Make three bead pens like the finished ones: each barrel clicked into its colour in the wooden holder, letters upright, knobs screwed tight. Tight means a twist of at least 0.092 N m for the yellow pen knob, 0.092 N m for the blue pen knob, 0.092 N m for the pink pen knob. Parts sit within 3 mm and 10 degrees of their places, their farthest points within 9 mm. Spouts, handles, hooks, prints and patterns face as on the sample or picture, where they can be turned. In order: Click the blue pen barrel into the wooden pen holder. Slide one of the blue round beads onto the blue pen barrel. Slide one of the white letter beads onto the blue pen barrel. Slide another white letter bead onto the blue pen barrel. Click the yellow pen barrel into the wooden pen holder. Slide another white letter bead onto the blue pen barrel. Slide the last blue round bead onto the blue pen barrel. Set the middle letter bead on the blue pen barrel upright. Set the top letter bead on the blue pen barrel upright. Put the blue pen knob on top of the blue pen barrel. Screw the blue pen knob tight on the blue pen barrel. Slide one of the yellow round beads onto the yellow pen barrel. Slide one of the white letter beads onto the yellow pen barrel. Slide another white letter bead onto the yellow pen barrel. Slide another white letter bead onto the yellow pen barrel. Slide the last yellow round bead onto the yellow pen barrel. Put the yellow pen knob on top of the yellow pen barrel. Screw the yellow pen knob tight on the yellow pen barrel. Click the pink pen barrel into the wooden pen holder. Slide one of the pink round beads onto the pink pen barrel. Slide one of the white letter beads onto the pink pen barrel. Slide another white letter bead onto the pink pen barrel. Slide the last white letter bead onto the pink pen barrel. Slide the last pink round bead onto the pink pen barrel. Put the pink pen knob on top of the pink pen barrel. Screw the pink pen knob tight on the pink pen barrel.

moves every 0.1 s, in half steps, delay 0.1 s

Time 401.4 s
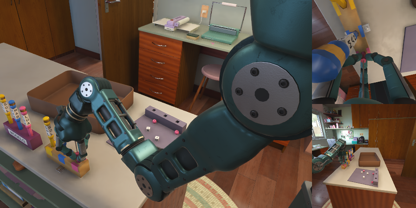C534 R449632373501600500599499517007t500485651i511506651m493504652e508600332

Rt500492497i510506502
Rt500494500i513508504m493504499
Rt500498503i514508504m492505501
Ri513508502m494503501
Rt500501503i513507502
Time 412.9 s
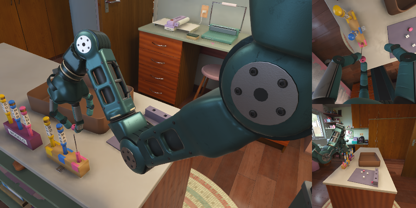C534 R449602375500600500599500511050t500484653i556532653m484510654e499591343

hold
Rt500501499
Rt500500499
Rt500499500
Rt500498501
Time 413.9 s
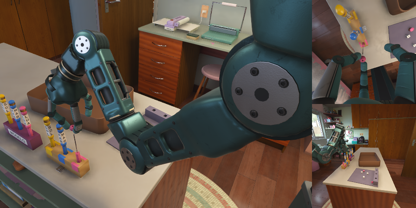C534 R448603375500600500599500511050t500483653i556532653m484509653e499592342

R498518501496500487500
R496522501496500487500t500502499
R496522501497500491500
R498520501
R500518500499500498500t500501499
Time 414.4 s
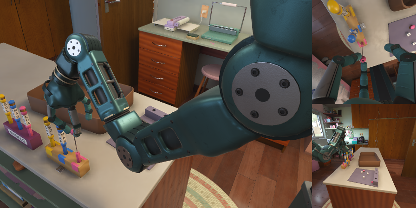C534 R448607375509600497599492511050t500484653i556532653m484509653e497590343

R502512499
hold
Rt500500501
hold
R500504500
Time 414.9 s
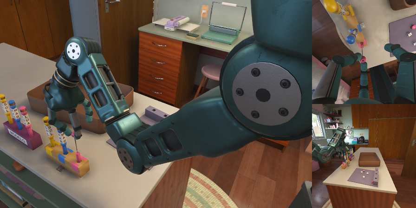C534 R448609375509600497599491511050t500484653i556532653m484509653e497591342

R500516500
R500530500t500501499
R500540500
R500542500t500500499
R500544500
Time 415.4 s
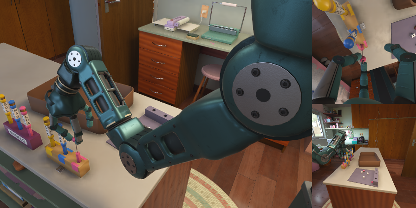C534 R448616375509600496599491511050t500484652i556532653m484509653e500593340

R500544500t500499500
R500540500
R500536500t500501500
R500528500t500501500
R500520500
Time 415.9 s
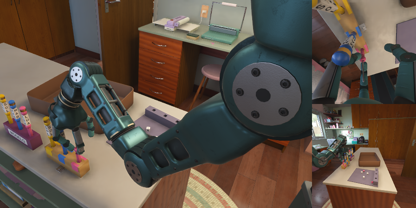C534 R448625375509600496599491511050t500484652i556532653m484509653e502596337

Rt500501500
hold
Rt500502500
hold
Rt500499500i497498501m499501500
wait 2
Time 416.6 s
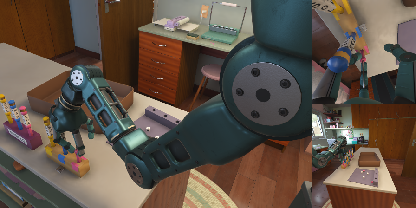C534 R448626375509600497599491511049t500483653i554531653m483510653e503596337

Rt500499500i497498501m499501500
Rt500499500i497498501
Rm499501500
Rt500499499i497498500
Ri497498500m499501500
Ri497498500
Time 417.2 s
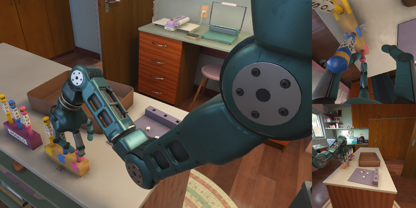C534 R448626375509600497599491511047t500482652i548528654m481511654e503596337

Rt500498500i497498500m499501500
Rt500498500i497498500
Rt500498500i497498500m499501500
Rt500497501i497498500
R500500500t500497501i494496500m497501500
R500480500
R500456500i494497500
R500430500i495497500m497501500
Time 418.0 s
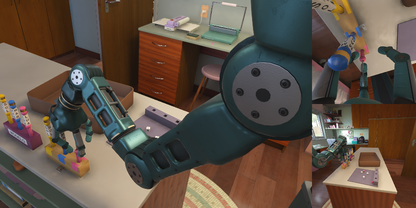C534 R448623375509600497599491511047t500477653i541523654m478513654e502595338

R503414501i495497500m498501499
R515424514498502501500i495497500
R531448530498506501500i495497500
R550476551501512502500i495497500
R566496567501514504500i495497500
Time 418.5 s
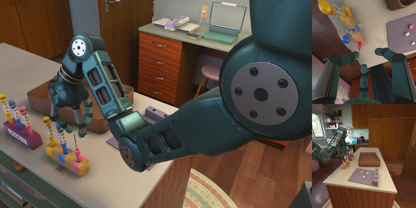C534 R451606378508600496599492509043t500477653i534520654m476514653e499590344

R577516574501506504500i495497500
R579526575501494504500i495497500
R578536576503486501500i495497499
R577540574503482501500i495497499
R574546572503480503500i495497499
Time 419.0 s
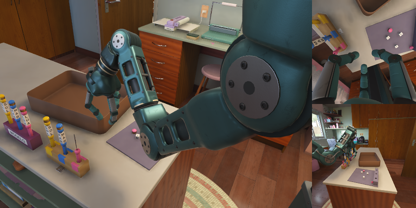C534 R471609397505600497600495508038t500477653i527515654m476514653e510591352

R574548572501478504500i496497499
R574554570501474504500i496497499
R571558567501474504500i496498499
R566566565503478503500
R562570562503482503500
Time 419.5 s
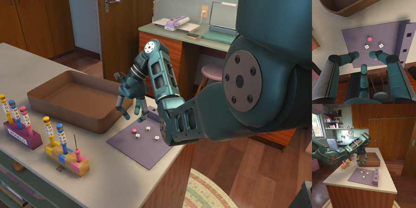C534 R490622415502600499596499529033t500477653i520512653m476514653e521587360

R549570547503488501500
R532562532503492501500
R516546516
R506526506
R501512502
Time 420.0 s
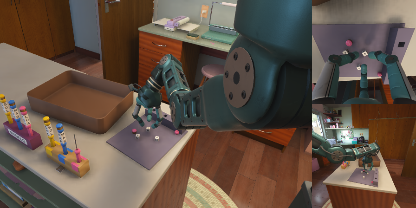C534 R501638426499600500592501538032t500477653i519511652m476514653e527581367

hold
hold
hold
hold
R500514500t500503500i499499500m505497500
R500524500
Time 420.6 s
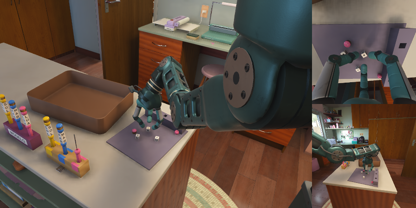C534 R502640426500600500592500538032t500477653i519511652m476514653e527581367

R500526500
R500522500t500503499i497498499m503498499
R500518500t500500499i499500500m502499500
R500514500t500499500
hold
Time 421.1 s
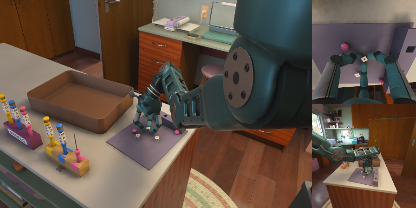C534 R502645426500600500592500538023t500481652i517510652m482510652e527581367

hold
Rt500502500i498499500m502499500
Rt500505500i496498500m505497500
Rt500505500
Rt500501500i499500500m502499499
Rt500504498i495497498m506497497
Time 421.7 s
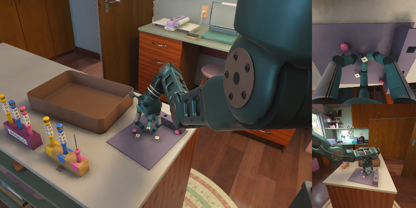C534 R502645426500600500592500538016t500484653i514508652m485508653e527581367

Rt500506497i493496496m508496496
R498500501t500505498i493496497
R500480500
R497456497
R484434484500504500500t500503499i497498499m504498498
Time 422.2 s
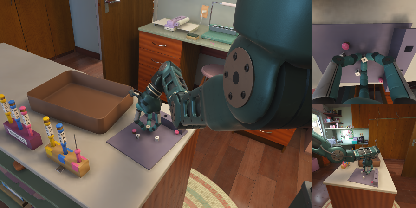C534 R501641426500600500592500538013t500485652i512507652m487508652e527582367

R467422469498506501500
R453424452497510499500i496498498m505497498
R443432443499512498500t500504498i495497497
R437444437500516500500i494497497m506496497
R433450436498520501500
